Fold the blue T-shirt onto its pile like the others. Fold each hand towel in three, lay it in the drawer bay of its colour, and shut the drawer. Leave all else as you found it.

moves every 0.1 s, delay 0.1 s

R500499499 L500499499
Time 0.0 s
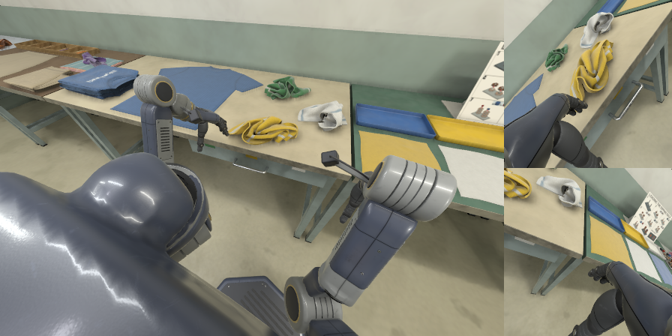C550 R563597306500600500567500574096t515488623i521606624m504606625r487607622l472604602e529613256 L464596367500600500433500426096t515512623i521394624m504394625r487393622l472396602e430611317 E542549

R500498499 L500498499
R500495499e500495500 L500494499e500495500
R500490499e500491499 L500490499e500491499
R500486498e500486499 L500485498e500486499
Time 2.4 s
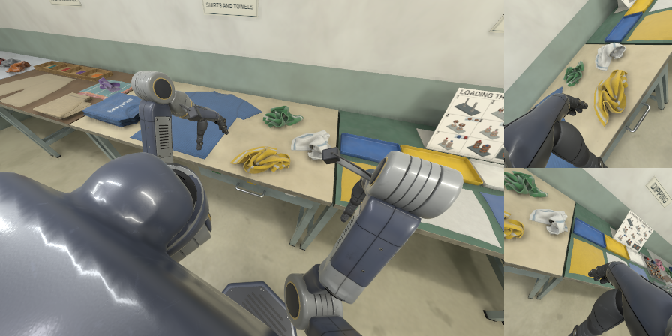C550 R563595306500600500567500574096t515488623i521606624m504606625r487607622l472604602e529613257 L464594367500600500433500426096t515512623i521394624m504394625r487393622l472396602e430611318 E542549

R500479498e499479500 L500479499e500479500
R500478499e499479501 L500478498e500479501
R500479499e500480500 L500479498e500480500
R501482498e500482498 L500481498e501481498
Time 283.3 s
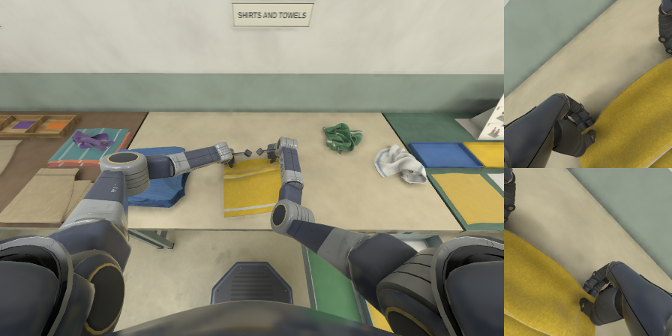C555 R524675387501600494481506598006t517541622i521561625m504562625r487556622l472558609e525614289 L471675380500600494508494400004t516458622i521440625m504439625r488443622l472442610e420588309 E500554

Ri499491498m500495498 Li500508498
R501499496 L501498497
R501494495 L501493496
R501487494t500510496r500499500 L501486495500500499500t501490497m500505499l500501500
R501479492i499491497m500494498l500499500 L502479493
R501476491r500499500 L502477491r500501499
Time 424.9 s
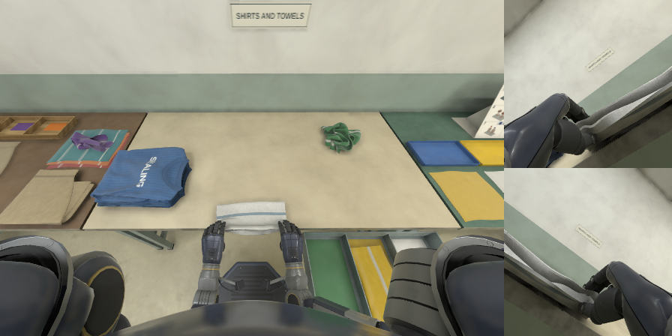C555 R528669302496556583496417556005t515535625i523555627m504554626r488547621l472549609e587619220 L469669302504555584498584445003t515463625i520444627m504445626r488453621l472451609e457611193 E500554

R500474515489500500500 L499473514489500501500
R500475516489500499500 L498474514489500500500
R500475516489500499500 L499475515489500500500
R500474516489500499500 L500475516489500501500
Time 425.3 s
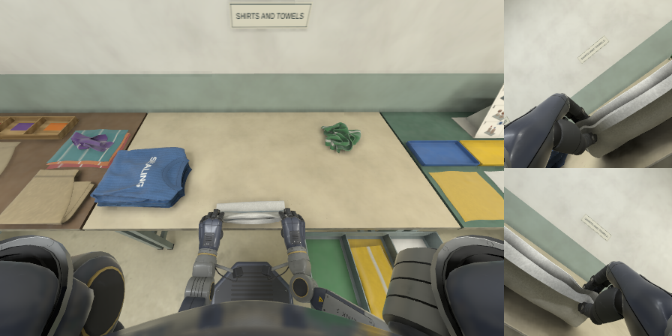C555 R528658309496569572496428569005t515534625i523554627m504554626r488546621l472549609e591613214 L468658308503569573497573432003t515463625i520445627m504445626r488454621l472451609e458604188 E500554

R500474516490500499500 L499475517490499501500
R500475517491500500500 L498475518491499500500
R500475517492500500500 L499475518492500500500
R499474516492500499500 L500475517492500500500
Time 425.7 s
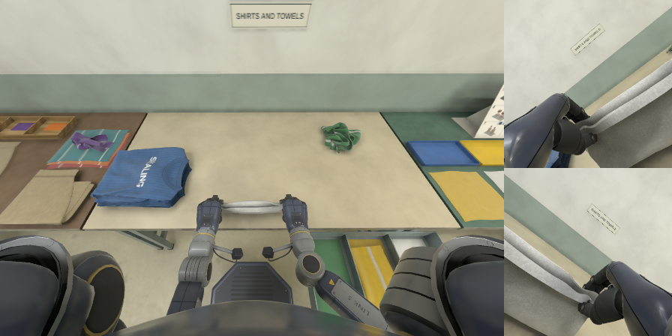C555 R528648316496579561496439579005t515534625i523554627m504554626r488546621l472549609e586613209 L468647316502579562497562421003t515463625i520445626m504445626r488454621l472451609e460605188 E500554

R499474515492500499500 L500475515492500500500
R499476513493500499500 L500475514493500500500
R499480509495500499500 L500478510495501501500e499516516
R499484505496499500500 L499483506496501501500e494513512
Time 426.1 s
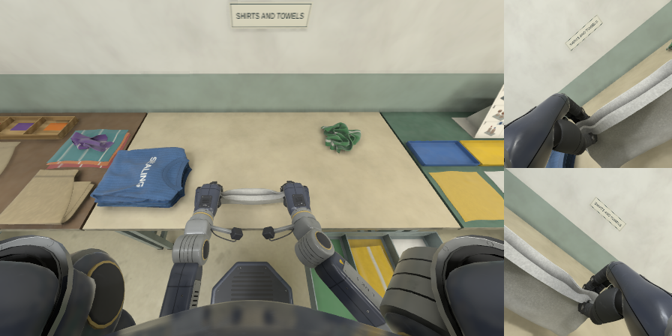C555 R527637322497585552495448585005t515534625i523554627m504553626r488546621l472549609e581619213 L468637322502585552497552415003t515463625i520445626m504445626r488454621l472451609e463611195 E500554

R499490503 L499489502498500500500e496508508
Le499503503
R500499499
hold
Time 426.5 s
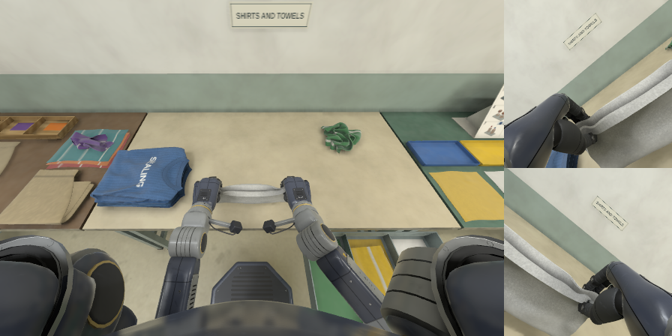C555 R527633323497587550495450587005t515534625i523554627m504553626r488546621l472549609e580621217 L468633323502587550496550414003t515463625i520445626m504446626r488454621l472451609e462614198 E500554

L500500500
hold
hold
hold
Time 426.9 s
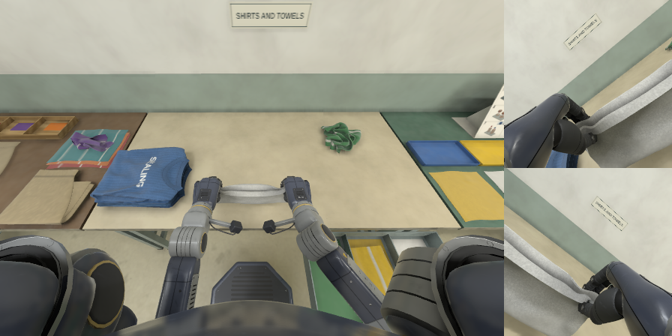C555 R527633323497587550495450587005t515534625i523554627m504553626r488546621l472549609e580621217 L468633323502586550496550414003t515463625i520445626m504446626r488454621l472451609e462615198 E500554

hold
hold
hold
hold
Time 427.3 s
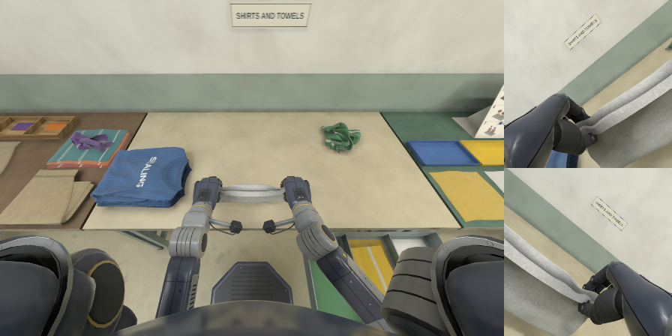C555 R527633323497587550495450587005t515534625i523554627m504553626r488546621l472549609e580621217 L468633323502586550496550414003t515463625i520445626m504446626r488454621l472451609e461615198 E500554

hold
hold
hold
hold
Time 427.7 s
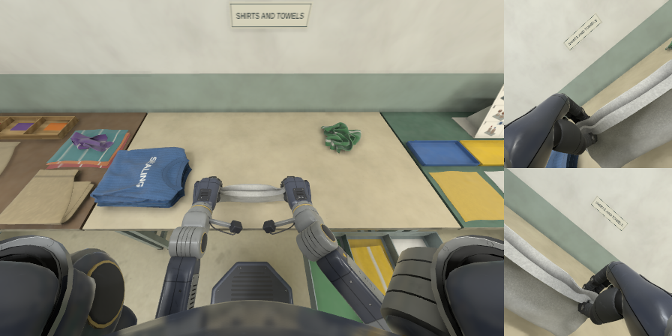C555 R527633323497587550495450587005t515534625i523554627m504553626r488546621l472549609e580621217 L468633323502586550496550414003t515463625i520445626m504446626r488454621l472451609e461615198 E500554

hold
hold
hold
Le492502501
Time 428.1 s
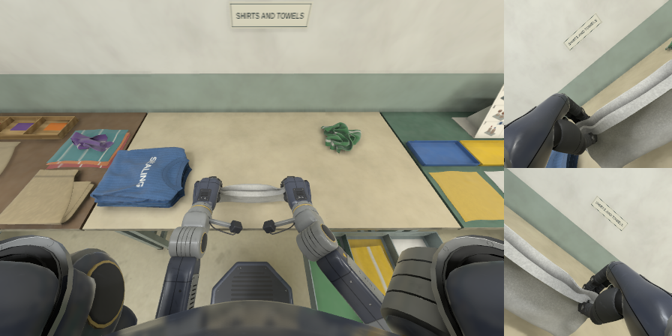C555 R527633323497587550495450587005t515534625i523554627m504553626r488546621l472549609e580621217 L468633323502586550496550414003t515463625i520445626m504446626r488454621l472451609e461615198 E500554

hold
hold
hold
hold
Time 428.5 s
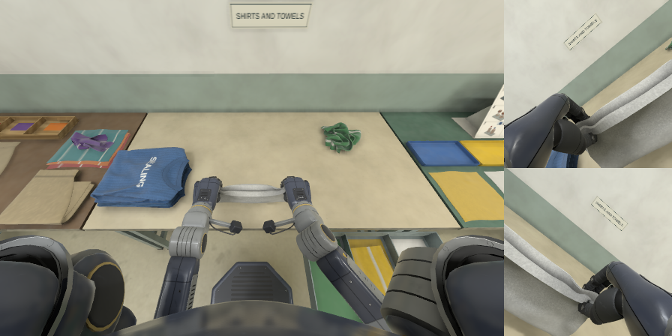C555 R527633323497587550495450587005t515534625i523554627m504553626r488546621l472549609e580621217 L468633323502586550496550414003t515463625i520445626m504446626r488454621l472451609e460615199 E500554

hold
B501500496
B503499490
B506497483
B508496476
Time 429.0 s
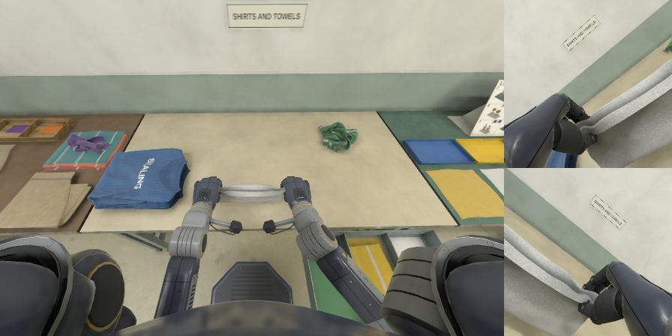C555 R527633323497587550495450587005t515534625i523554627m504553626r488546621l472549609e580621217 L469633323502586550496550414003t515463625i520445626m504446626r488454621l472451609e460615198 E500554

B509496470
B511496464
B513494458
B515493452
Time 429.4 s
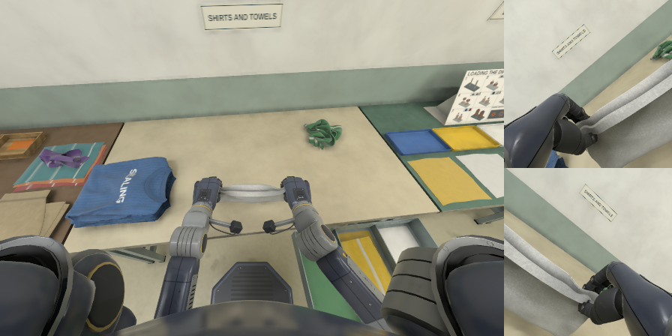C555 R527633323497587550495450587005t515534625i523554627m504553626r488546621l472549609e580621217 L468633323502586550496550414003t516463625i520445626m504446626r488454621l472451609e460615197 E500554

B516493447
B518492442
B520491438
B521490433
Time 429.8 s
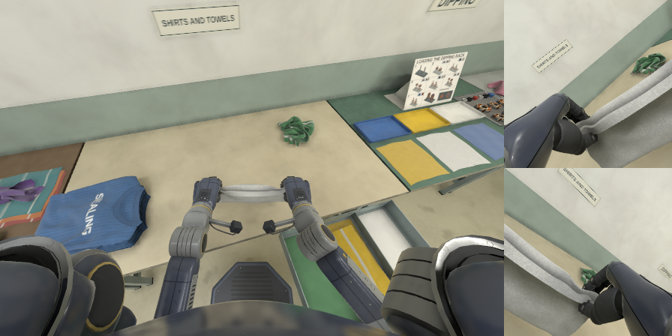C555 R527633323497587550495450587005t514534625i523554627m504553626r488546621l472549609e580621218 L469633323502586550496550414003t516463625i520445626m504446626r488454621l472451609e460615197 E500554

B521490429
B522489426
B524489424
B524488422
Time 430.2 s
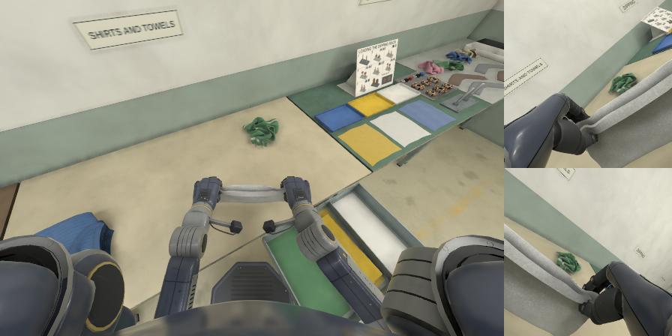C555 R527633323497587550495450587005t514534625i523554627m504553626r488546621l472549609e580621218 L469633323502586550496550414003t516463625i520445626m504446626r488454621l472451609e460615196 E500554

B524488419
B525488418
B526488418
B525487418
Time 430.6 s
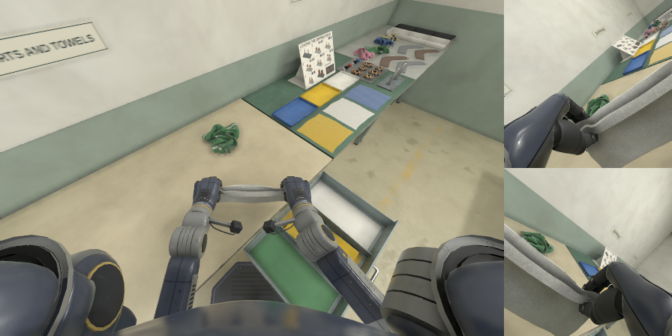C555 R527633323497587550495450587005t514534625i523554627m504554626r488546621l472549609e580621218 L468633323502586550496550414002t517463625i520445626m504446626r488454621l472451609e460615196 E500554

B525487418
B525488419
B524489420
B523489422
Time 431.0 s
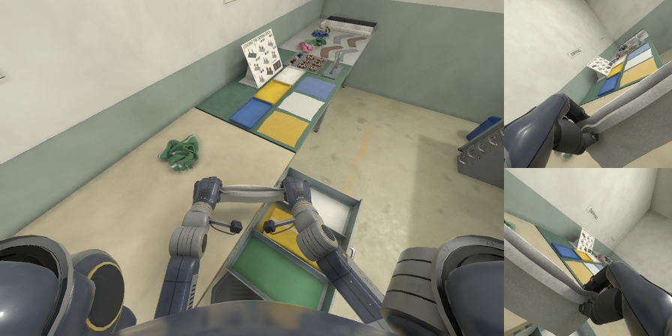C555 R527633323497587550495450587005t513534625i523554626m504554626r488547621l472549609e580621218 L468633323502587550496550414002t518463625i520445627m504447626r488454621l472451609e460615196 E500554

B523489425
B522489428
B521490432
B520491436
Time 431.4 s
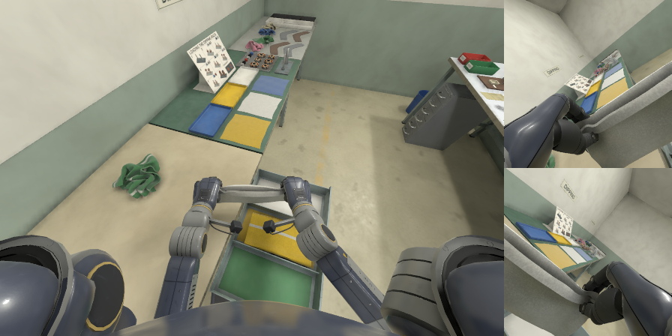C555 R527633323497587550495450587005t513534625i523554626m504554626r488547621l472549609e580621217 L468633323502587550496550414002t518463625i520445627m504447626r488454621l472451609e460615196 E500554

B519492441
Rt504523492 B517492445
B515493450
B513494456
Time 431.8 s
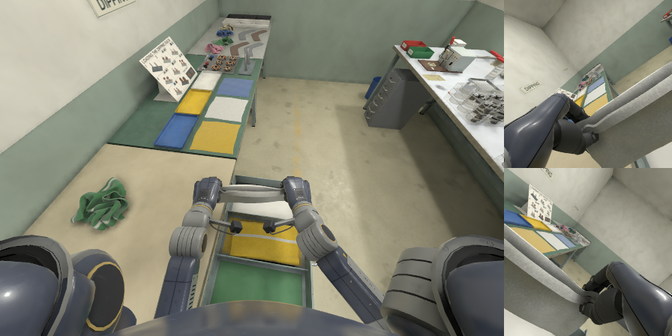C555 R527633323497587550495450587005t513535625i523554626m504554626r488547621l472549609e580621217 L468633323502587550496550414002t518463625i520445627m504447625r488454621l472451609e460615197 E500554

B512495462
B510495468
B508496474
B506498481
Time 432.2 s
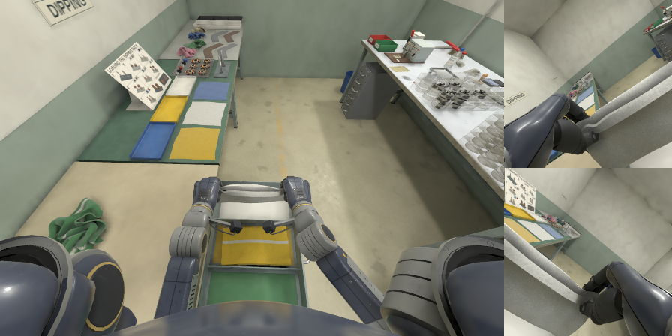C555 R527633323497587550495450587004t512535625i523553626m504554626r488547621l472549609e580621217 L468633323502587550496550414002t519463625i520445627m504447625r488454621l472451609e460615197 E500554

B504499488
B502499494
hold
hold
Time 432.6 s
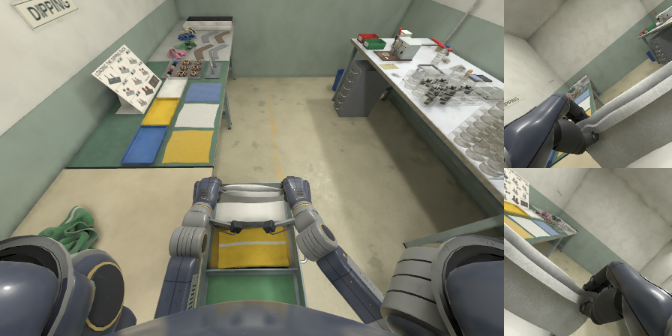C555 R527633323497587550495450587004t512535625i523553626m504554626r488547621l472549609e580621216 L468633323502587550496550414002t519463625i520445627m504447625r488454621l472451609e460615198 E500554

hold
R499503505 L499502505
R499506512 L499506512
R499510520 L497510520
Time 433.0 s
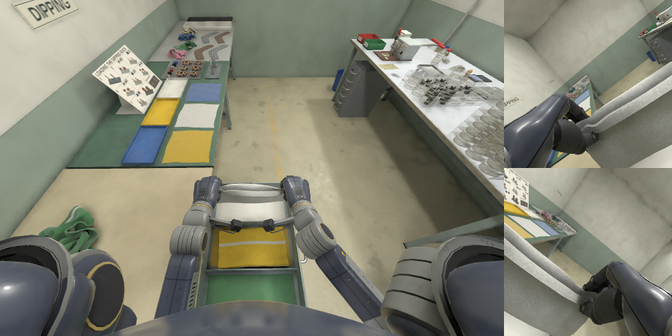C555 R527634325497587550495450587004t512535625i523553626m504554626r488547621l472549609e579622217 L468634325502586550496550414002t519463625i520445627m504447625r488454621l472451609e459616200 E500554

R497513524 L496513524
R497515524 L497515524
R498516524501499500500 L498516523
R499518523 L499516522
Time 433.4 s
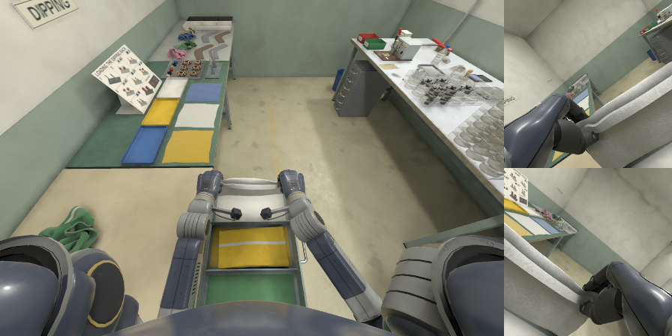C555 R526641335496587549494450587004t512535625i523553626m504554626r488547621l472549609e573626222 L467640335502587550496550414002t519463625i520445627m504447625r488454621l472451609e457623209 E500554

R499519523 L499517521
R499518523 L499518520
R499518522 L499518520
R500519520 L500519520
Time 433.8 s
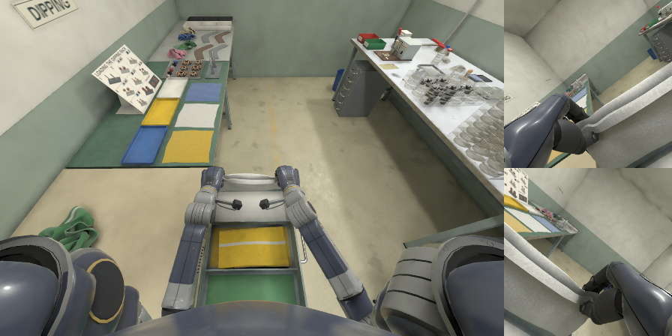C555 R526649346496587550494450586004t512535625i523553626m504554626r488547621l472549609e566630228 L467648345502587550496550414002t519463625i520445627m504447625r488454621l472451609e455628219 E500554

R500520518 L500521519
R500522515 L500523516
R500524512 L500525512
R500526507 L499527507
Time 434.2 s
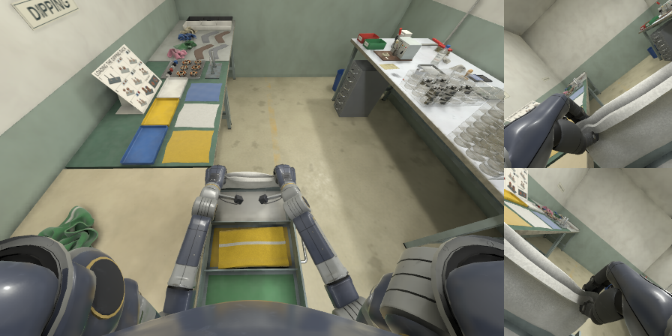C555 R526659354496587550494450586004t512535625i523553626m504554626r488547621l472549609e560632233 L467659353502587550496550414002t519463625i520445627m504447625r488454621l472451609e452631227 E500554

R500527502 L499527503
R501523499 L499522500
R500516499 L500515499
R500507499 L500508499
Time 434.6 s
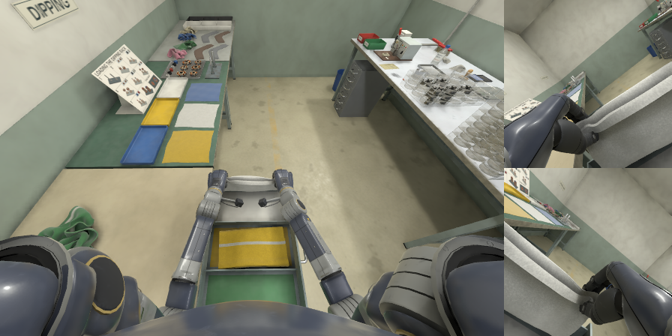C555 R526670355496587550494450586004t512535625i523553626m504554626r488547621l472549609e558633234 L467670355502586550496550414002t519463625i520445627m504447625r488454621l472451609e451632230 E500554

R500501499
hold
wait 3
R501499498 L500498499
hold
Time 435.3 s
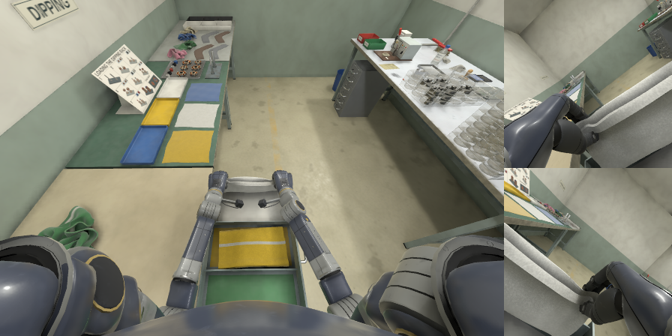C555 R526671355496586550494450586004t512535625i523553626m504554626r488547621l472549609e557633234 L467671355502586550496550414002t519463625i520445627m504447625r488454621l472451609e451632230 E500554

hold
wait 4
R501503498 L500504498
R501507497500501499500 L500510496
R500512494 L499515493
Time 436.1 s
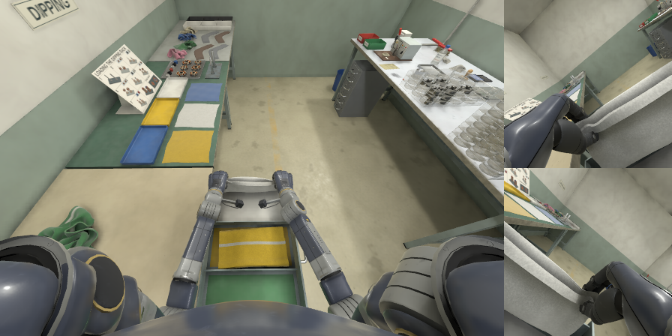C555 R526672355496586550494450586004t512535625i523553626m504554626r488547621l472549609e558633234 L467671355502586550496550414002t519463625i520445627m504447625r488454621l472451609e452632230 E500554

R500515490 L499518489
R501517486 L500518486
R502516483 L501516484
R501514481 L500514481
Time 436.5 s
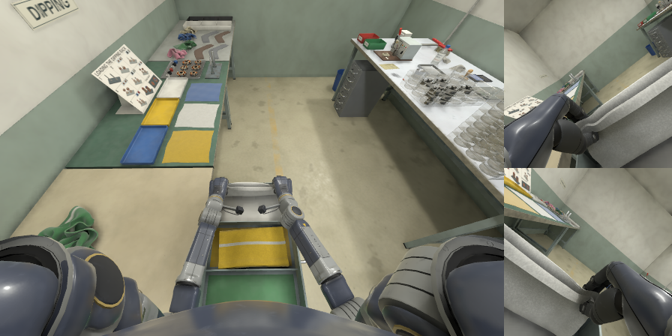C555 R526678351497587550494450586004t512535625i523553626m504554626r488547621l472549609e559632232 L467679350502586550496550414002t519463625i520445627m504447625r488454621l472451609e455631227 E500554

R500512480e513496491 L500513480
R500511479 L500512480
R500511479 L500511480
R500512480 L500512480
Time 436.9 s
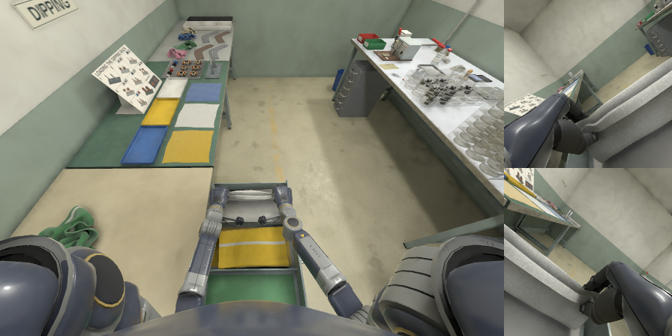C555 R526684343497586550494450586004t512535625i523553626m504554626r488547621l472549609e564630228 L467685342502586550496550414002t519463625i520445627m504447625r488454621l472451609e460628221 E500554

R500512481 L500512480
R500509484 L500509483
R500506487 L500506488
R499503493 L500503494
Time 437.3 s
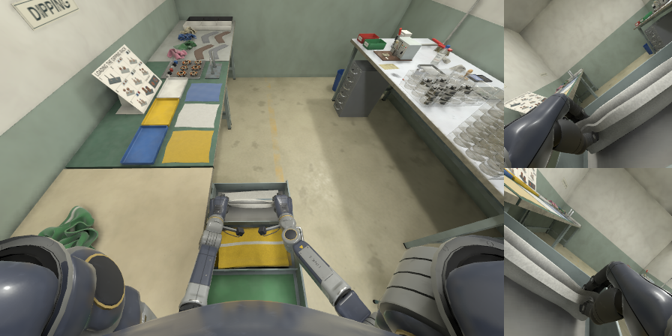C555 R527689335497586550494450586004t512535625i523553626m504554626r488547621l472549609e568629225 L467690334502586550496550414002t519463625i520445627m504447625r488454621l472451609e463626217 E500554

hold
hold
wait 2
Rt504519493i497490496m500496497r500502500l499503501 Lt498482493i500512496m500503498r499497501l499498501
Rt503505497i498504499m500507499r499514502l497512502 L500500499t497497498i501498499m500492500r499488502l498489502
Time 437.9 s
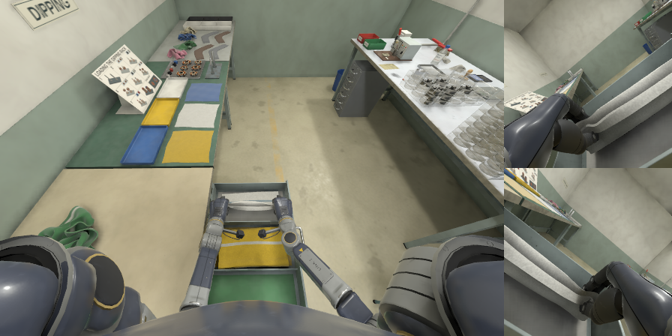C555 R526690333497587550494450586004t512535625i523553626m504554626r488547621l472549609e569628225 L467691333502586550496550414002t519463625i520444627m504447625r488454621l472451609e463625216 E500554

Rt503487499i499517500m500515499r499525502l499524501 Lt496515499i501483499m500482500r499477502l499477501
Rt503481500i499520499m500517499r500526501l501525499 Lt496521500i500479499m500478500r499476500l501477500
Rt501480501i499520499m500515500r501516499 Lt498522500i500481499m500483500r501485499
Rt500490500i500510499m500510500r500508498l502509499 Lt499510500i500492499m500492500r501490499l502492499
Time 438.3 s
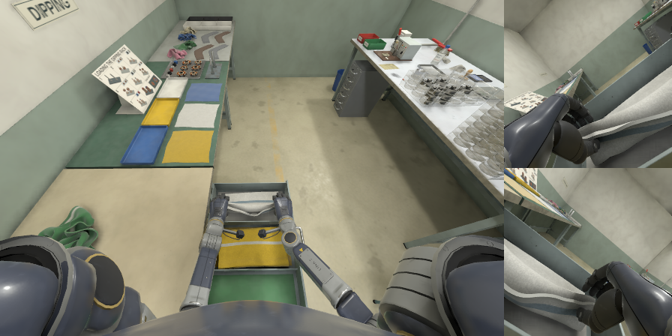C555 R526690333497587550494450586035t515521624i521571626m504571625r487574623l471574610e569628225 L467691333502586550496550414037t515479625i521426626m504427625r487430622l471427611e463625216 E500554

Rt500497500r500503499l501504499 Lt500503500r500494500l501494499
Lr500496500
Lt500499500
hold
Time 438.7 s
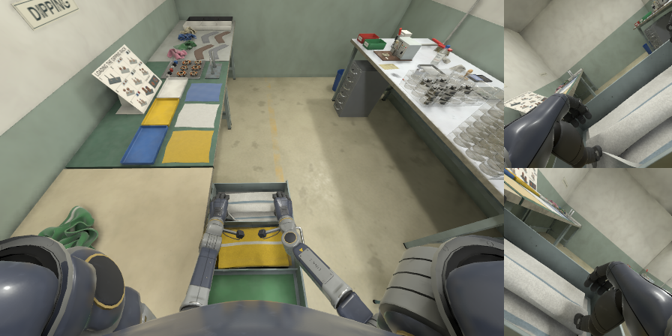C555 R526690333497587550494450586048t515515624i521578625m504578625r487578622l472580609e569628225 L467691333502586550496550414047t515484624i521422625m504422625r488422622l473420609e463625216 E500554

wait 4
R500500499
hold
hold
hold
R499496495 L500495494500499499500
R499492489 L500489488
R501487484499500500500 L500483483
R502482481 L500479480499500500500
